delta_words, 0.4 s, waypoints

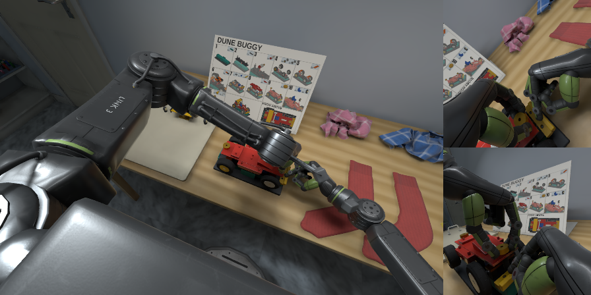R 216 561 293, -81 52 28, 8 -37 93, 0, tips 21 44 80, 19 40 121, 6 43 75, -10 40 66, -22 39 60. L 193 527 303, 0 100 0, -64 0 -77, 15, tips 22 -30 124, 24 -62 125, 6 -60 125, -10 -43 56, -22 -41 51. Base. Head 22 55. Camera 625, 0 82 58, 100 0 0

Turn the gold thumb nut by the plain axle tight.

R right 2 down 6 near 1 tipnear 1 cw 1 tipright 1t500500499i501496498m500500500r500500500l500500500 L down 1 away 2 ccw 3 open 5t502503500i501496499m500497500r500501500l501501500 B500500500 E497499
